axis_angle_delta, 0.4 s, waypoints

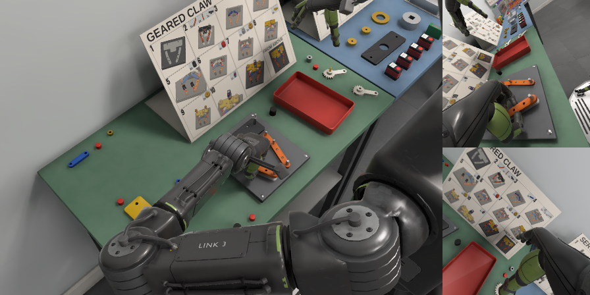R 461 -278 182, -1 0 -100, 98 17 -1, 96, tips 15 -12 123, 21 106 124, 4 106 125, -13 107 122, -28 104 102. L 351 40 23, -4 -3 -100, -33 94 -1, 5, tips 18 -32 107, 19 -58 108, 6 -45 63, -10 -43 56, -22 -42 51. Base. Camera 16 492 915, 40 -40 -82, -70 -71 0

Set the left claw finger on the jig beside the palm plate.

right position: 0.0 0.0 0.0; thumb: 0.0 0.0 0.0; index: 0.0 0.0 0.0; middle: 0.0 0.0 0.0; ring: 0.0 0.0 0.0; little: 0.0 0.0 0.0
left position: 0.0 0.0 -0.6; gripper: 0.0; thumb: 0.0 -0.2 -0.2; index: 0.1 0.6 -0.3; middle: 0.0 0.1 0.1; ring: 0.0 0.1 0.0; little: 0.1 0.0 0.0
base: 0.0 0.0 0.0
